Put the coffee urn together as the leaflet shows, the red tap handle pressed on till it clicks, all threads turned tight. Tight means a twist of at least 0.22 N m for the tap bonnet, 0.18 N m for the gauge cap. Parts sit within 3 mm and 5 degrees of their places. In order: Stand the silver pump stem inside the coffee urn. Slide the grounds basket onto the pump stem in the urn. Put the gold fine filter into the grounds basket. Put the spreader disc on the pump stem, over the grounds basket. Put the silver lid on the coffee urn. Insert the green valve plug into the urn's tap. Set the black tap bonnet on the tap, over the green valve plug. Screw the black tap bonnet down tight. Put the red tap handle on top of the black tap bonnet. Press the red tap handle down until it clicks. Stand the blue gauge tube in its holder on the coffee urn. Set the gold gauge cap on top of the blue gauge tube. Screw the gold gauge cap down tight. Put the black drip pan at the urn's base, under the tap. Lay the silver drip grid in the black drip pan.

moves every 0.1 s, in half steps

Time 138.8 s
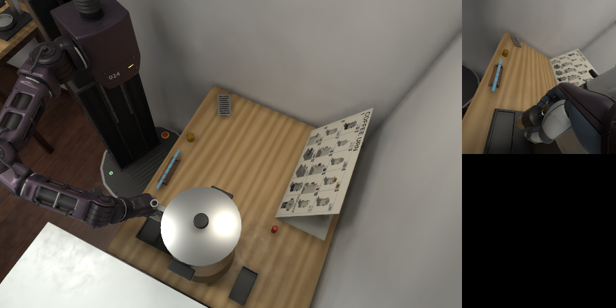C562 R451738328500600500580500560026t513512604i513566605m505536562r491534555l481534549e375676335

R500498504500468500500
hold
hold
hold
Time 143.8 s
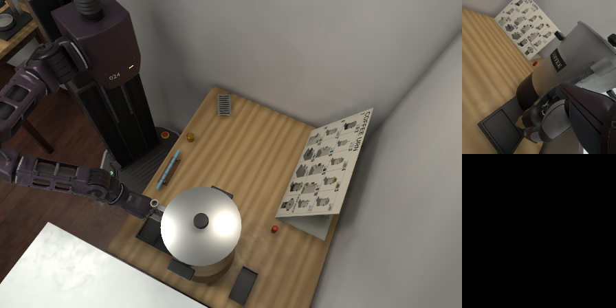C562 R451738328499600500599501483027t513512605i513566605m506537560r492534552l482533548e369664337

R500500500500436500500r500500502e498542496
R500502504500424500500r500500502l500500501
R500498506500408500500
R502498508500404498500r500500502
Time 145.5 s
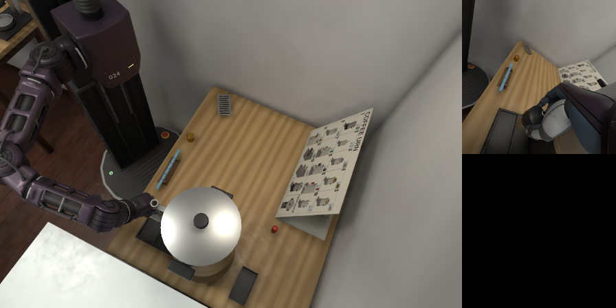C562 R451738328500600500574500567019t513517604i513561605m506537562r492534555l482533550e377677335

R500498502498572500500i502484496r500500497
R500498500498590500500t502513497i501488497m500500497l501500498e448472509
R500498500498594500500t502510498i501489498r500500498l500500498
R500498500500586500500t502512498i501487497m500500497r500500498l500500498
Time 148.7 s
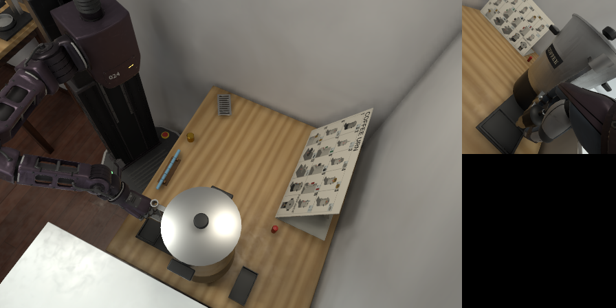C562 R451738328499600500596501473027t513512605i513566605m506537561r492533553l482533549e369665337

R502498500500436498500e502514498
R502500502500438500500r500501501l500500501e498544496
R500500504500426500500e500568494
R500500504500410500500r500501501
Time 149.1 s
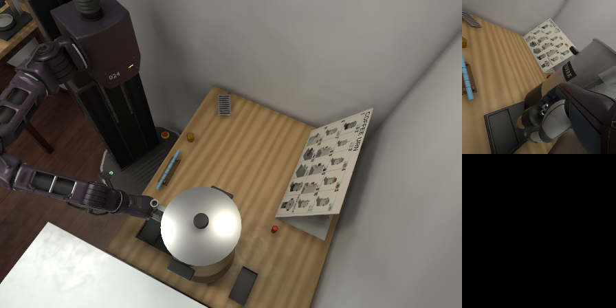C562 R451738328499600500598501518027t513512605i513566605m506537562r492534555l482533550e369671337

R498498504500404498500r500500501
R502498506500414498500
R502498506500440500500
R500498504500470500500
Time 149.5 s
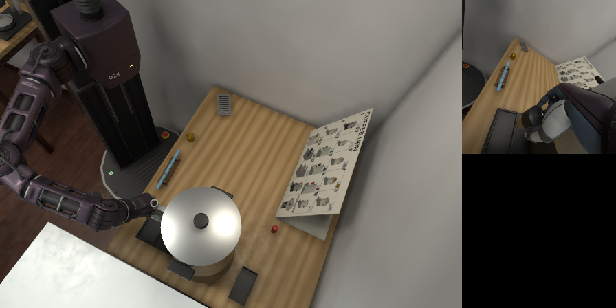C562 R451738328500600500576500565027t513512605i513566605m506537562r492534555l482533550e378677335

hold
hold
hold
Rt500505500i500495500
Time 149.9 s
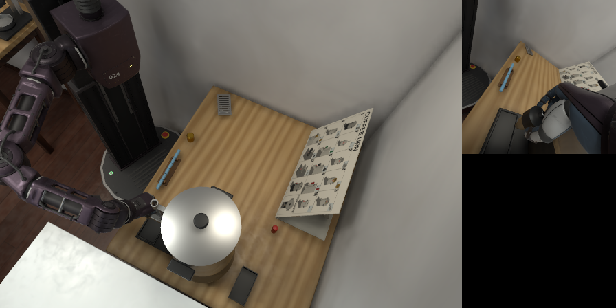C562 R451738328500600500571500571027t513512605i513566605m506537562r492534556l482533550e378677335

hold
Rt500506500i500495500
R500500502500504500500t500505500i500495500
R500500502500524500500t500501500i500499500
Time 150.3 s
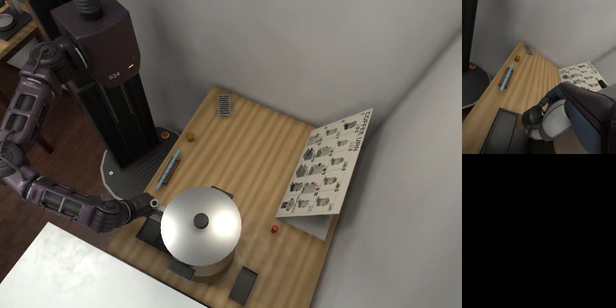C562 R451738328500600500571500571020t513516605i513562605m506537562r492534556l482533550e378677335

R500500502498550500500t500508498i501492498m500500499r500500499l500500499
R500500502498574500500t502516496i502485496m500500497r500500497l500500498
R500500502498590500500t502520494i502480494l501500498
R500498502500592500500m500500497r500500497l501500498
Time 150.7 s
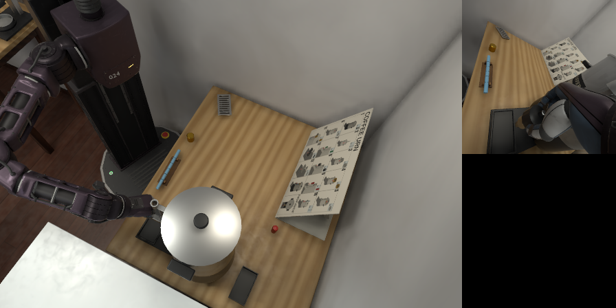C562 R451738328499600499595501532018t512518604i513561605m506537560r492534553l482533548e370675337

R500498502502586500500t502519495i502480494m500500497l501500498e476472507
R500498502502580500500r500500498e480490505
R500498502500582500500m500500497r500500498l500500498
R500498500498586500500
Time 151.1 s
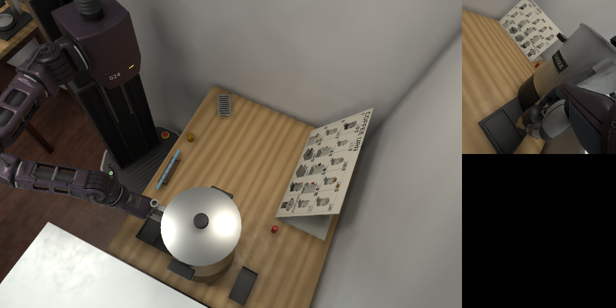C562 R451738328499600500598501482018t512518604i512561605m506537557r492533551l483533546e365673338

R500498500498590500500i503480495m500500498r500500498l500500498
R500498498498602500500m500500498r500501498l500501498
R500498498500610498500
R500498500500608498500e575498485
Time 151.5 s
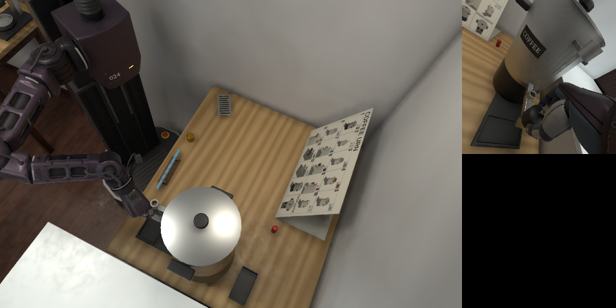C562 R451738328499600500560501420018t513518604i513560605m506537554r492534548l482534544e372676336

R500498502500602500500m500501499r499501499l500501499
R500498502498588502500
R498498500498574502500e607400505
R496496498498552500500e577420511
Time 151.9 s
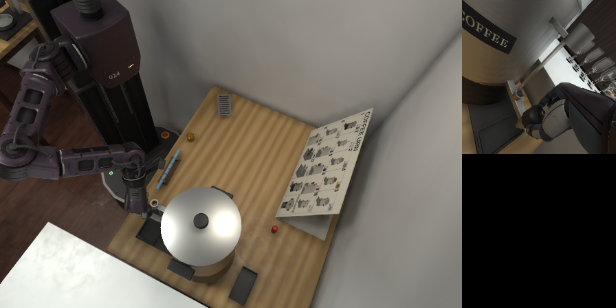C562 R451738328500600500503500400018t512518604i513560605m506538553r491535548l482535543e391665335

hold
Rr500501499
hold
hold
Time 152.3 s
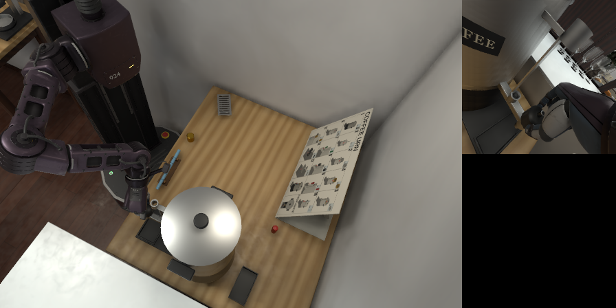C562 R451738327500600500492500400019t513517605i513559605m506538553r491536547l482535543e396660336

R500498504
hold
hold
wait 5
Rt502518496i502485496
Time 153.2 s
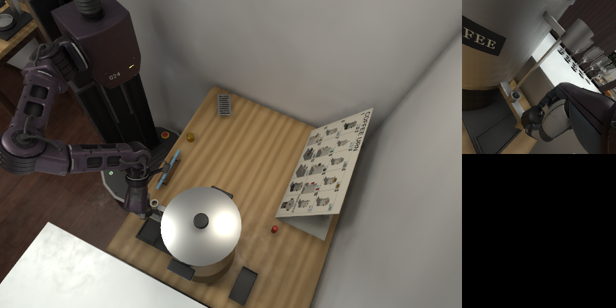C562 R451738327500600500492500400019t513517605i513559605m506538553r491536547l482535543e396661336

R498498502500498500500t501508499i501494499e500488502
R498498502500478500500t500499500i500501500e484486501
R500498502500450500500t500497500i500503500
R500500502500420500500t499496500i500504500
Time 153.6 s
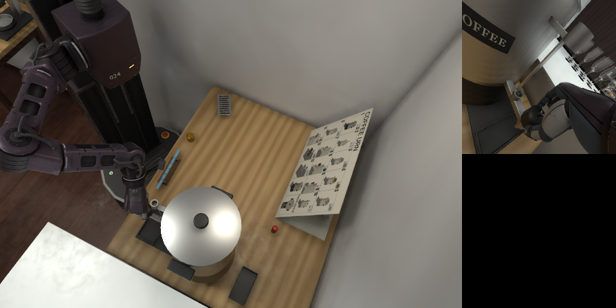C562 R451738327500600500507500400022t514515605i513561605m506538553r491536547l482535543e393659336

R500500504500398500500t499495500i500506500m500499503r500500502l500500502e392534497
R500498504500388500500t499498500i500504500m500499506r500499503l500499503e382558503
R500498502500386500500m500499506r500498506l500499505e396554510
R502498502500396498500t500501500m500500505
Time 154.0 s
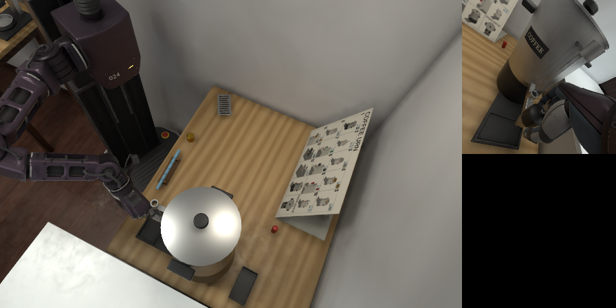C562 R450739328499600500579501438027t513511605i513566605m506536559r492534552l482534547e372667336

R502498504500408498500t500501500m500500504r500500503
R502498504500418498500r500500502l500500501
R502498502500426500500r500500502l500500501
R504498500500434500500e502508498
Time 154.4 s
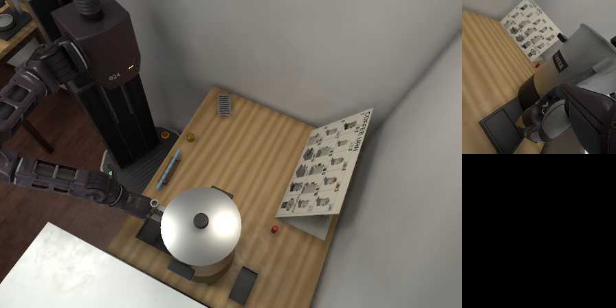C562 R451738328499600500599501488026t513512605i513566605m506536562r492534555l481534549e369664337

R504498502500438500500r500500501e496540496
R500500504500428500500l501500501e498564494
R498500504500412500500
R498500504500404498500
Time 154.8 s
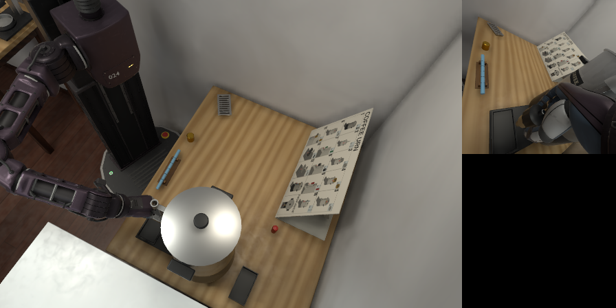C562 R451738328499600500592501540026t513512605i513566605m506536562r492534555l482533550e370673336

R502498506502416498500l500499501
R502498506500438498500
R500498504500466500500
hold
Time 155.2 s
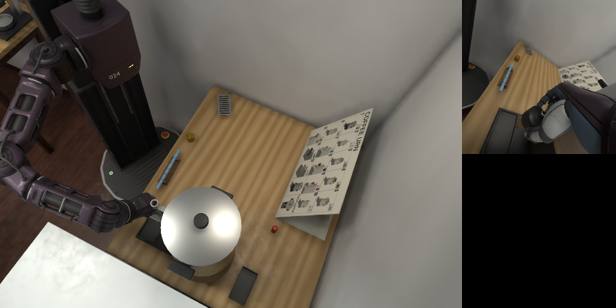C562 R451738328500600501571500571026t513512605i513566605m506536562r492534555l482533550e378677335

hold
Rt500504500i500496500
Rt500505500i500495500
Rt500505500i500495500
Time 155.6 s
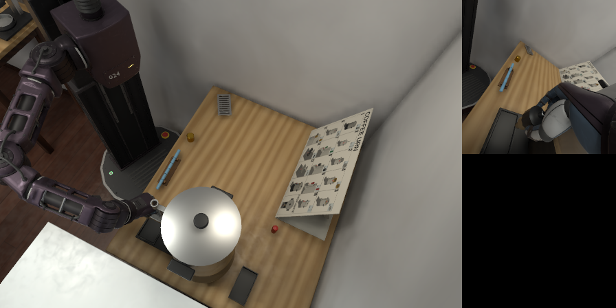C562 R451738328500600500571500571022t513515605i513563606m506536562r492534555l482533550e378677335

R500500502498504500500t500505500i500495500
R500498502498522500500t500501500i500498500
R500498502500544500500t500508498i501491498m500500499r500500499l500500499
R500500502500568500500t501516496i502484496m500500497r500500497l501500498
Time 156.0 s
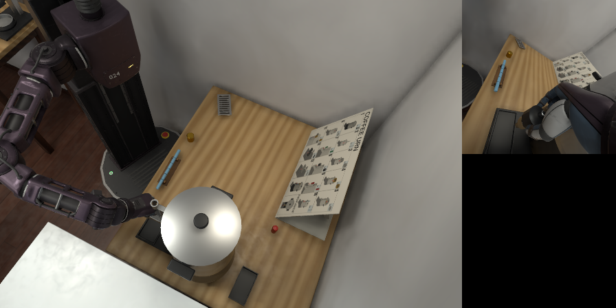C562 R451738328499600500583500555019t512517604i513560605m506536562r492534555l482533550e375677335

R500500500498584500500t502520494i502481494
R500498500498586500500t503519495m500500497l501500498
R500498502500582498500t503519495i502480494m500500497r500500498l501500498
R500498502500578498500r500500498
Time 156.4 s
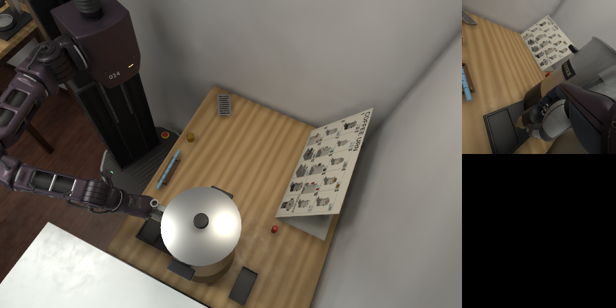C562 R451738328499600499600501501017t512519604i513560605m506537557r492534552l483533547e367673337

R500498502502578500500m500500497r500500498l500500498e484504503
R500498500500576500500
R500498500500568500500m500500498r500500498l500500498
R500498500498558498500
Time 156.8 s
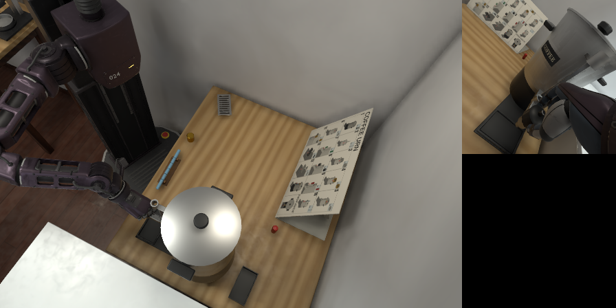C562 R451738328500600500589501454017t511519604i514560605m506537555r492533550l482533545e365675338

R502496500498536498500t505519495m500501498r500501498l500501498
hold
R500498498500504500500
R500500502500498500500
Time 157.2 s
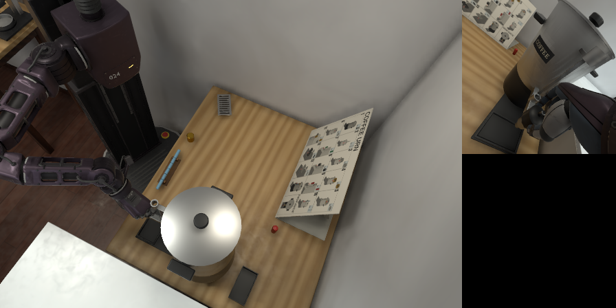C562 R451738328500600500583500444018t511518604i514560605m506538553r492534548l482534544e366676337

Rt507520495r500501499l500501499
hold
R500498502
hold
Rt508526491i502474491r499501500
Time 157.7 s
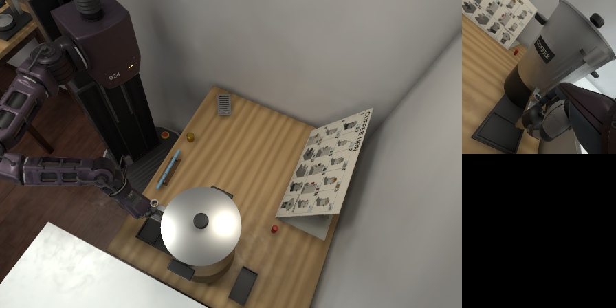C562 R451738328500600500584500446018t511518604i514560605m506538553r492535547l482535543e366676337

R500498502500502500500t508533487i503469486
R500498502500504500500t509533487i504468486
R500498502500510500500t508534486
R500498502500516500500i504467486
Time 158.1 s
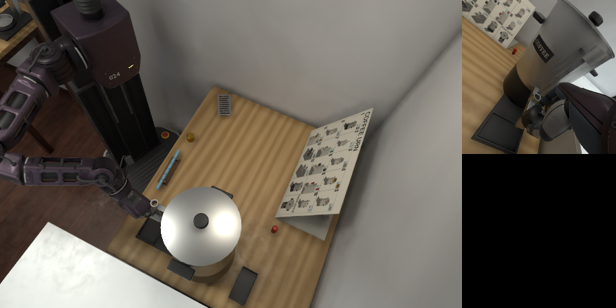C562 R451738328500600500582500443017t512519604i514560605m506538553r491536547l482535543e366676337

R500498502498518500500
R500498502498518500500
R500498500500518500500
R500498500500516500500
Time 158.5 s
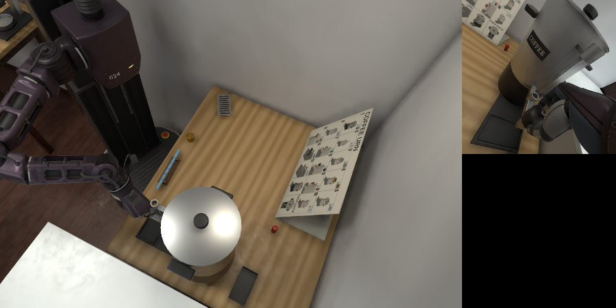C562 R451738328500600500574500433017t511519604i513559605m506538553r491536547l482535543e368677337

R500498500500512500500t510534486i505468486
R500498502500508500500
R498498500500508500500
R498498500498508500500
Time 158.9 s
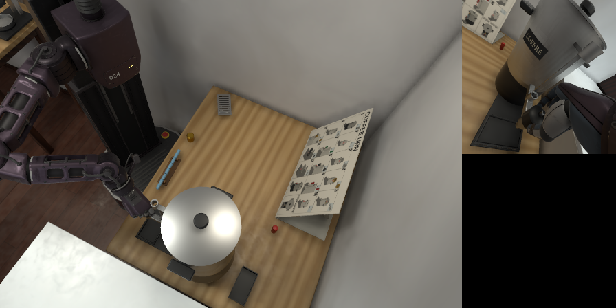C562 R451738328501600500571500429017t511519604i513559605m506538553r491536547l482535543e369677337

R500498500498508500500
R500498502500498500500t511534486
hold
hold
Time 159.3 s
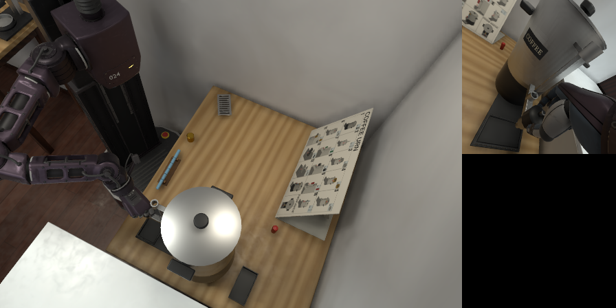C562 R451738328501600500572500430017t511519604i513559605m506538553r491536547l482535543e369677337

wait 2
Rt509527491i503475491
Rt503509498i500491498
R500498502500504500500t500499500i501501500
Rt500497500i501503500
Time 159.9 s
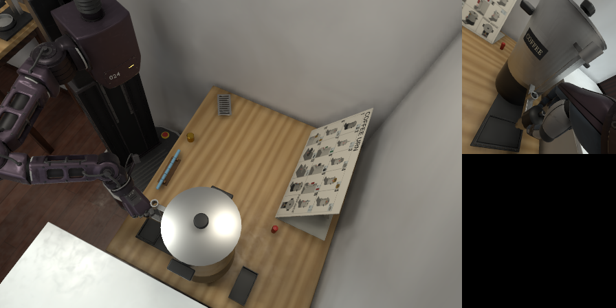C562 R451738328501600500571500430019t511517604i512561605m506538553r491536547l482535543e369677337

Rt501496500i501505500
R500498504t502487500i500513500m500499504r500500501l500500502
R500484504t502490500i500510500m500500505r500498505l500499503
R500468502t501495500i500504500m500500505r500499504l501498505
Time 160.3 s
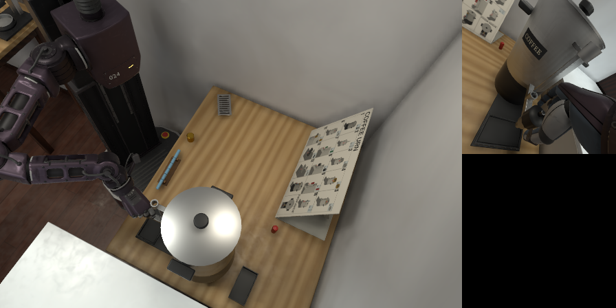C562 R451737328501600500570500429035t512507605i513572605m506537556r491535549l482534544e369677337

R496452504m500500505l500500503
R493444508t500501500m500499504r500500502l500500503
R483456511
R477472513r500500502
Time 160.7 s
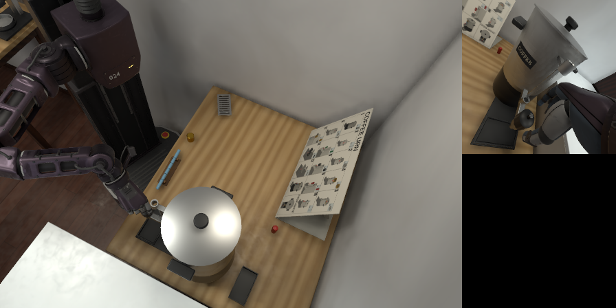C562 R449728329501600500570499429034t513507605i513571605m506536562r491534553l481533549e365673338

R479488511500498502500r500500502l501500501
R487494509
hold
Rr500499501
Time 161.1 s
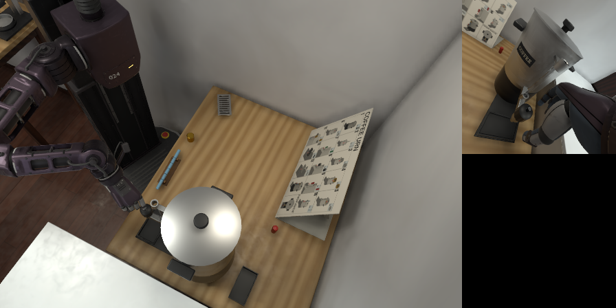C562 R446726330500600500571500430034t513507605i513571605m506536562r491534555l482533550e362673339

R502498502
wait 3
Ri500501500m499500501
Rt500496500i501505500m499501510
Rt500490500i504512500m499512529
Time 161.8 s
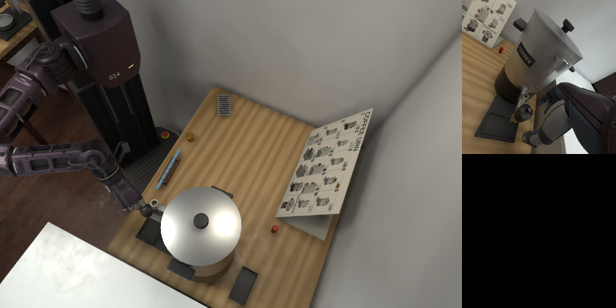C562 R446726330500600500571500430036t513506605i513573606m505536565r491534555l482533550e362673339

Rt500485499i505515499m499531539
Rt500487499i505512499m501549531
Rt500492499m501538513
Rm501524501
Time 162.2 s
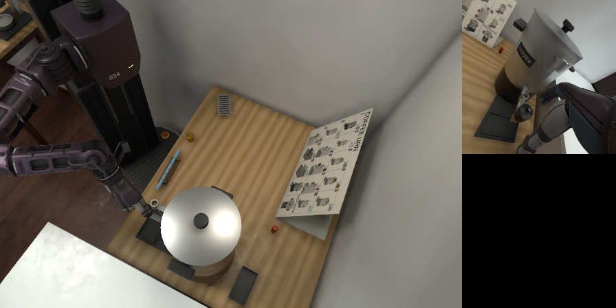C562 R446726330500600500571500430081t512490603i519588605m505583606r491534555l482533550e362673339

Ri501501500
hold
hold
R500486502t500509501i500495501m500493500
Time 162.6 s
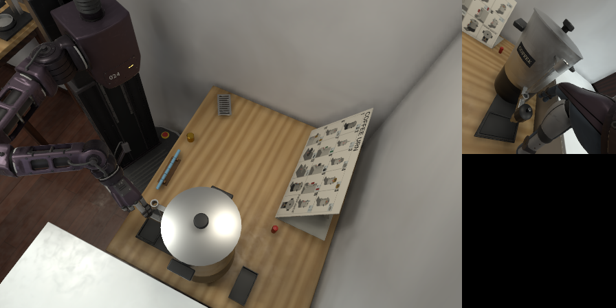C562 R446726330500600500571500430081t513490603i520589604m505589605r491534555l482533550e362673339

R500468502t500516501i500486501m500487500
R500444502i500487500m500487500
R500430504t500510500i500490500m500488500
R502422504m500495500e498464504
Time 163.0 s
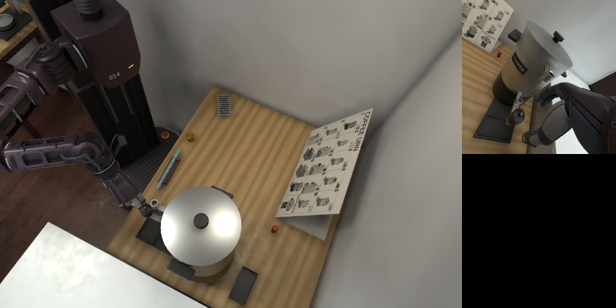C562 R446717330500600500571500430056t513506604i520574605m505574605r491534555l482533550e362670339

R502426502i500499500m500499500e500464504
R502440502t500510500i500496500m500497500r500500499e500476502
R500460502t500501500i500497500m500497500r501500500
R500480502t501512499i500494500m500493500r500500499
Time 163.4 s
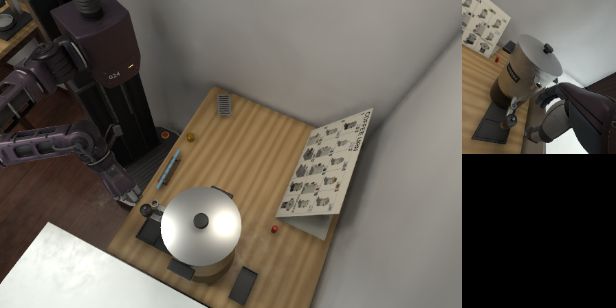C562 R446704330500600500571500430045t513512605i520570606m505570605r492534555l482533550e362664339

Rt500496500i500500499m500499500r500500501
Ri500501500m500501500
hold
hold
B500500502
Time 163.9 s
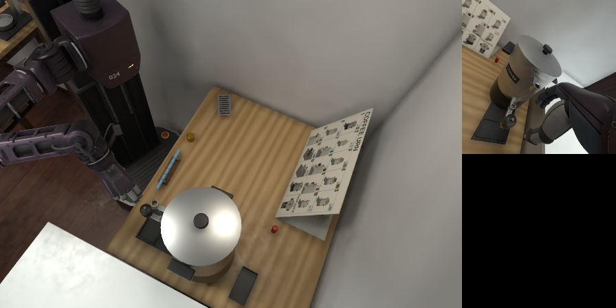C562 R446704330500600500571500430048t513509605i520570605m505569605r492534556l482533550e362664339

B501500508
B502500517
B502500528
B503500537
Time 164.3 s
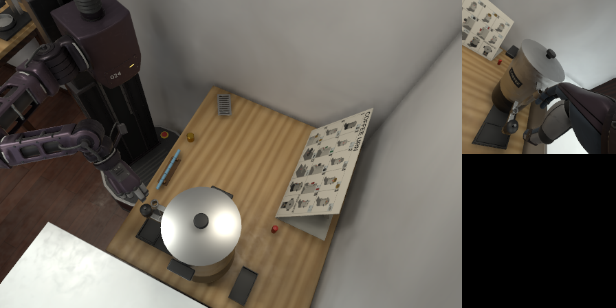C562 R451704332500600500574500433048t512509605i520570605m505570605r492534556l482533550e367664337

B504499546
B505499553
B506499561
B506500568
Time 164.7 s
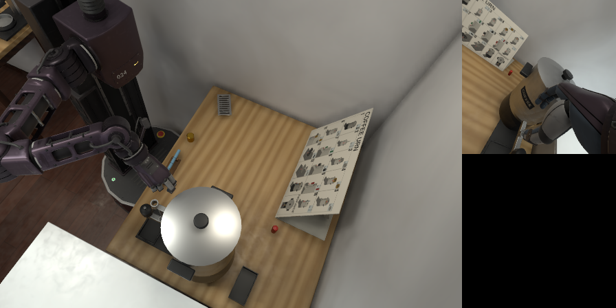C562 R470704338500600500583500444048t512509605i520570605m505570605r492534556l482533550e386664331

B506500572
B507500578
B508500581
B508500585
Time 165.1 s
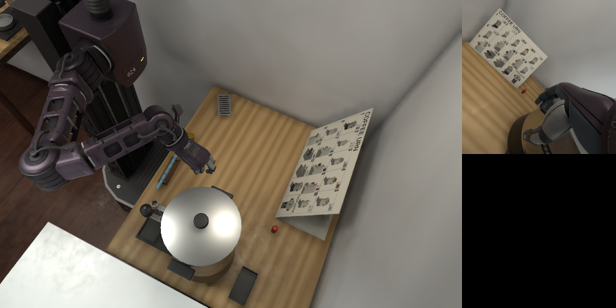C562 R495704353500600500593500464048t512509605i520570605m505570605r492534556l482533550e414664328

B508499587
B508499588
B508500587
B507500585
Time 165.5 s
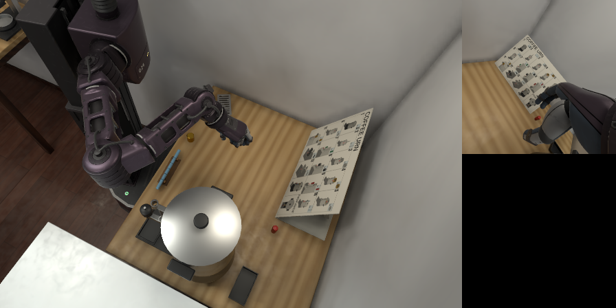C562 R519704376500600500599500488048t512509605i520570605m505570605r492534556l482533550e447664332

B507500582
B507499579
B507500572
B506500567
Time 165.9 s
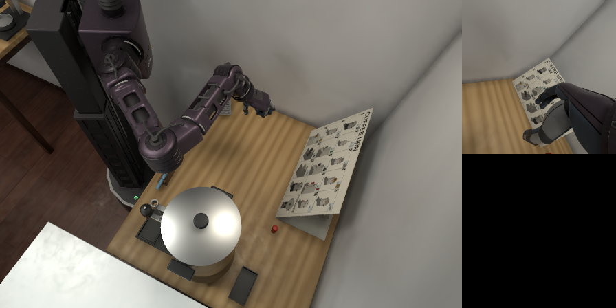C562 R535704401500600500599500510048t512509605i520570605m505570605r492534556l482533550e475664342

B505500561
B505499554
B504499545
B503500537
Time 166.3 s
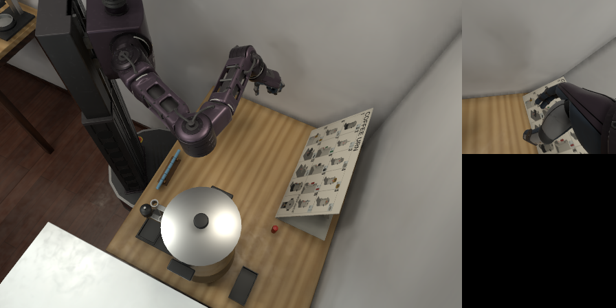C562 R542704419500600500597500524048t512509605i520570605m505570605r492534556l482533550e493664353

B502500528
B502500518
B501500509
hold
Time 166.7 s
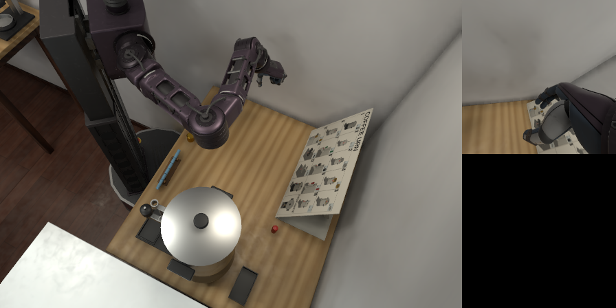C562 R545704429500600500595500531048t512509605i520570605m505570605r492534556l482533550e499664358

hold
R497506488500506500500
R500518472500514500500
R503532450500526500500
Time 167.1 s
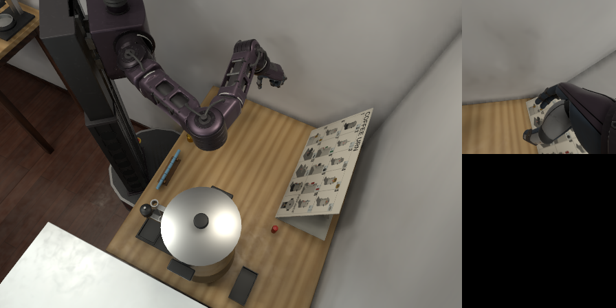C562 R545705426500600500596500527048t513509605i520570605m505570605r492534556l482533550e497665356

R504540434500532500500
R505544424500538500500
R505546422500540500500
R505548422498540500500
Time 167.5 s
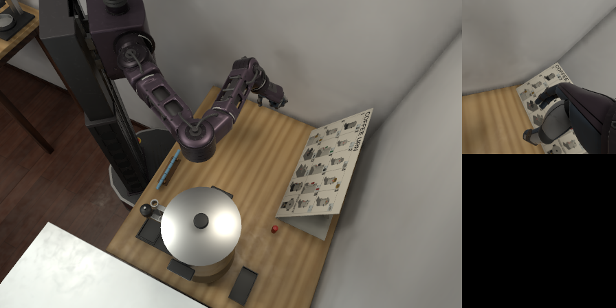C562 R547714411500600501600500503048t513509605i520570605m505570605r492534556l482533550e491670350

R505548420498540500500
R505548422498540498500
R505548422500540498500
R505548422500540500500
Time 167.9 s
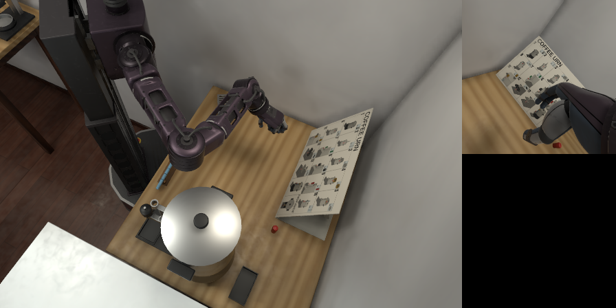C562 R548723397500600500598500478048t513509605i520570605m505570605r492534556l482533550e484673346

R505548420500540500500
R505548420498540500500
R505548420498542500500
R505548422498540500500
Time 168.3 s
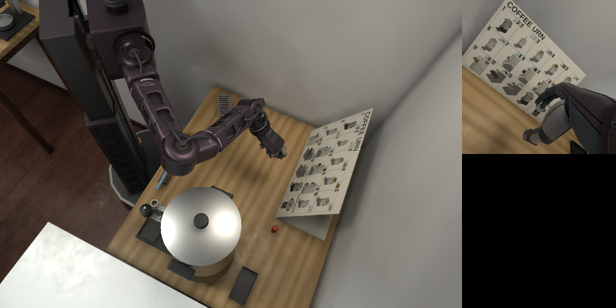C562 R549734378500600500586500449048t513509605i520570605m505570605r492534556l482533550e481675344

R505548420500540498500
R505548420500540498500
R505546420500540500500
R505546420498540500500
